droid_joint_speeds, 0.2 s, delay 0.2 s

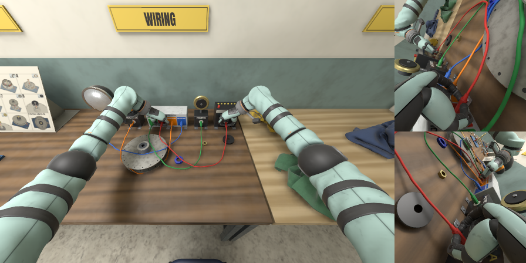R joints 78 33 -34 47 111 -88 -47, 689 -140 28, 20 -1 -98, 7 100 1, 1, tips 16 29 90, 16 47 92, 6 38 53. L joints 73 32 -21 48 106 -96 -54, 690 174 30, 28 -1 -96, 3 100 0, 1, tips 16 -28 90, 16 -47 92, 5 -38 53. Torso joints 168. Base. Head 0 31. Camera 200 1 466, 71 0 -70, 0 -100 0

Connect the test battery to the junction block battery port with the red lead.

[-0.16, 0.09, 0.04, 0.32, -0.22, 0.31, -0.13, 1.00, 0.001, 0.004, -0.006, 0.001, -0.005, -0.005, 0.000, 0.000, 0.000, -0.03, -0.01, 0.04, 0.00, -0.11, 0.17, -0.20, 1.00, 0.000, 0.000, 0.000, 0.003, 0.003, -0.006, 0.000, 0.000, 0.000, 0.000, -0.002, 0.001, 0.00, 0.00, 0.00]
